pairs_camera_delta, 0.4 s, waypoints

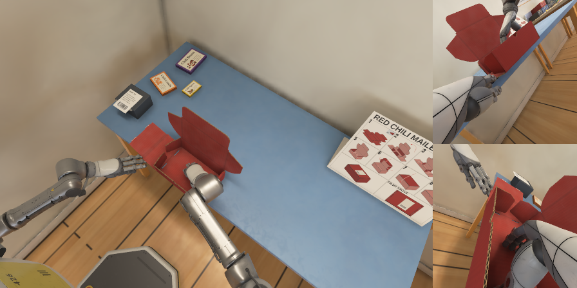R -92 161 1046, -1 46 89, -50 -77 40, 77, tips 11 6 134, 25 97 135, 6 101 136, -11 97 131. L -394 136 1105, 24 35 91, -90 43 7, 36, tips 30 -104 101, 28 -155 105, 4 -158 118, -20 -154 108. Base. Camera 1828, 3 -45 -89

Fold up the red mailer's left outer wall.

R: position x=-1 y=+10 z=+10 rotation rx=-2.7 ry=+0.4 rz=-0.5 grip=+1 thumb thumb_x=+0 thumb_y=+0 thumb_z=+0 index index_x=+0 index_y=+0 index_z=+0 middle middle_x=+2 middle_y=+2 middle_z=+2 ring ring_x=+0 ring_y=+0 ring_z=+0 | L: position x=-12 y=+10 z=+8 rotation rx=+0.4 ry=-1.6 rz=-1.4 grip=+8 thumb thumb_x=+0 thumb_y=+0 thumb_z=+0 middle middle_x=+2 middle_y=-16 middle_z=-19 ring ring_x=+2 ring_y=-4 ring_z=-5 | base forward=+0 left=+0 turn_left=+0.0
